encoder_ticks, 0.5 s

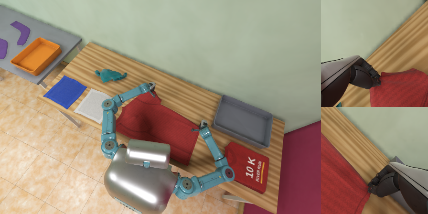R joints 78 52 -71 106 43 -68 55, 603 -244 46, 6 0 -100, 100 2 6, 0, tips 15 39 125, 22 50 125, 4 47 124. L joints 90 40 -75 78 53 -64 43, 698 261 91, 6 0 -100, -100 -2 -6, 0, tips 15 -40 125, 22 -52 126, 4 -50 126. Torso joints 209. Base. Camera 18 -45 1296, 43 13 -90, 43 -90 8
2935,2638,1237,3249,2541,1278,2678,0,15,39,125,22,50,125,4,47,124,3074,2508,1199,2940,2652,1325,2535,0,15,-40,125,22,-52,126,4,-50,126,209,0,0,2048

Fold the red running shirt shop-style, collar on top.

2939,2686,1230,3340,2509,1270,2731,0,19,69,110,18,29,116,5,40,120,3094,2617,1232,3171,2641,1231,2626,0,19,-71,110,19,-32,116,5,-38,120,209,0,0,2048
